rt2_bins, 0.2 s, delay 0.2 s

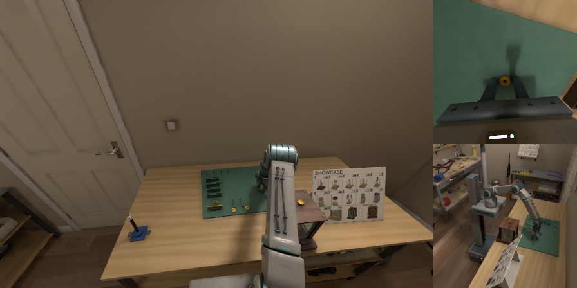R 624 -213 24, 1 0 -100, -93 -36 -1, 35. Base. Camera 12 142 810, 83 -7 -55, -9 -100 0

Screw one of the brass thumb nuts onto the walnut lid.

0 127 128 128 128 128 128 227 128 128 128
